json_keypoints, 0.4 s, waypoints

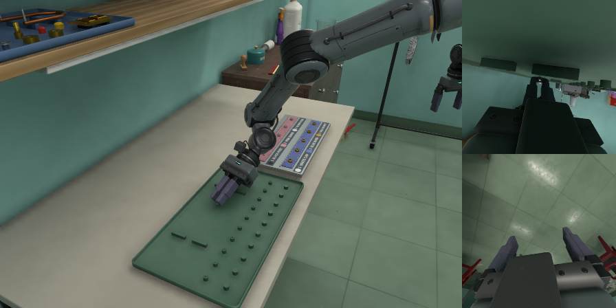R 527 -269 75, 0 0 -100, 0 -100 0, 94. L 231 703 32, -46 72 -51, -84 -54 0, 12. Base. Camera -503 835 627, 83 -19 -52, -23 -97 -1
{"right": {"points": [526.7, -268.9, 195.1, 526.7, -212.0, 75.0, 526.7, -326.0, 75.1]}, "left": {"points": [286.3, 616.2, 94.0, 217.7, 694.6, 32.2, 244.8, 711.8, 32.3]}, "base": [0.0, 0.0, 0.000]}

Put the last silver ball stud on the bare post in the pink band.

{"right": {"points": [527.0, -268.2, 194.8, 527.0, -211.2, 74.8, 527.0, -325.2, 74.8]}, "left": {"points": [293.4, 613.9, 128.1, 225.2, 686.1, 59.4, 247.4, 703.3, 61.0]}}
